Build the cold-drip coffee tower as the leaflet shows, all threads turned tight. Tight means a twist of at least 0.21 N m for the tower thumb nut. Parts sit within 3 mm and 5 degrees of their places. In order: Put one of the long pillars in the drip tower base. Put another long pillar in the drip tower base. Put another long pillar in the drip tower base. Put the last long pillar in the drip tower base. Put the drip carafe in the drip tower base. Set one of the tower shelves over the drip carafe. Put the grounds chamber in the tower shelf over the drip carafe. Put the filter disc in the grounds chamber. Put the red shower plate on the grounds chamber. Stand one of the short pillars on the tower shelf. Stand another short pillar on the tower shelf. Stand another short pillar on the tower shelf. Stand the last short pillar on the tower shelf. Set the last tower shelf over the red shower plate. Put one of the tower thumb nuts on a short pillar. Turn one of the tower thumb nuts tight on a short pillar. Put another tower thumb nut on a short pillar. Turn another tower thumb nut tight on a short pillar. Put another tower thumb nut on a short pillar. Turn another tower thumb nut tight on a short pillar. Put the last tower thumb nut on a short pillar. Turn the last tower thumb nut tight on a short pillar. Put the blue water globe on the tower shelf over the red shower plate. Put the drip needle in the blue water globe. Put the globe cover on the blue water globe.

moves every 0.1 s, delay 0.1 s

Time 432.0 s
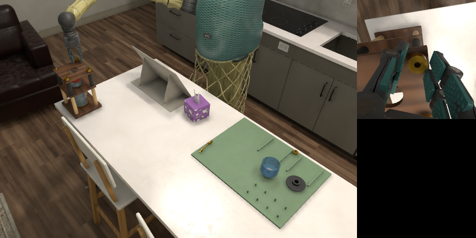C543 R355742641501600501593499537035e397676754

R501500500500450500500
R501500499500450500500
R501500499499449500500
R501500500499449500500
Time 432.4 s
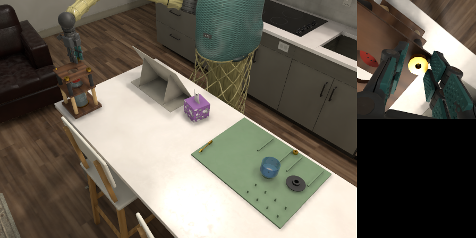C543 R355743641501600501540499592035e397678754

R501500501499449500500
R501500500499449500500e498508502
R501500499500450500500
R501500499500450500500
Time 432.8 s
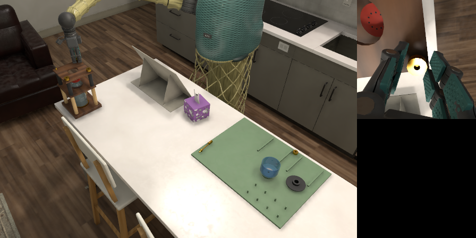C543 R355743642501600500464500593035e396681755

R501499499499450501500
R501499500499464500500
R501499501500485500500
R501500500
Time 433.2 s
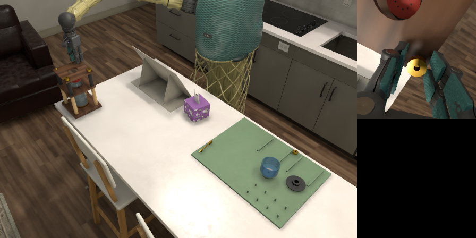C543 R355743641501600500417501556035e396682755

R501500499500501500465
hold
R501499500500500500500
hold
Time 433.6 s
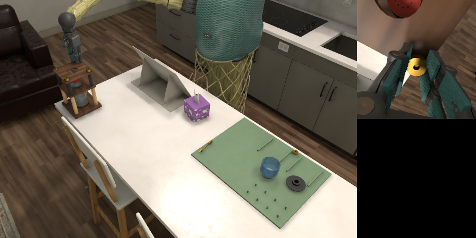C543 R355743642501600500417500556023e396682755

hold
hold
R501499499500522500500
R501499499500543500500
R501499499501550500500
